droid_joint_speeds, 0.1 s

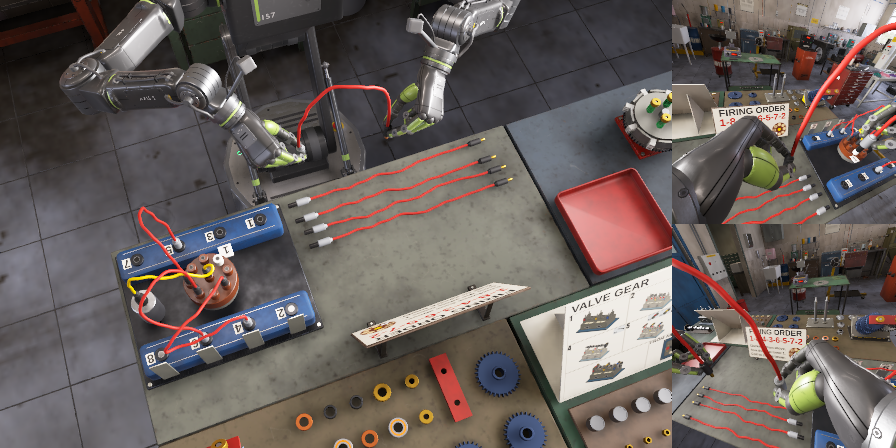R joints 94 51 -67 105 87 -61 73, 522 -88 359, 0 70 -71, 100 0 0, 4, tips 15 35 123, 16 62 125, 7 45 62, -10 43 56, -22 42 50. L joints 81 47 -50 105 80 -69 71, 524 103 350, 0 -71 -70, -100 0 0, 3, tips 16 -34 124, 16 -58 126, 6 -45 62, -10 -43 56, -22 -42 51. Torso joints 440. Base. Camera 1144 -211 1458, -38 12 -92, 30 95 0

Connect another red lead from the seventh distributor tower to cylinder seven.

[0.01, -0.03, -0.01, 0.00, -0.03, -0.01, 0.03, 1.00, 0.000, 0.000, 0.000, 0.000, 0.000, 0.000, 0.000, 0.000, 0.000, 0.000, 0.000, 0.000, 0.000, 0.000, 0.000, -0.02, 0.03, 0.02, 0.00, 0.03, 0.01, -0.03, 1.00, 0.000, 0.000, 0.000, 0.000, 0.000, 0.000, 0.000, 0.000, 0.000, 0.000, 0.000, 0.000, 0.000, 0.000, 0.000, 0.000, -0.004, -0.101, -0.50]
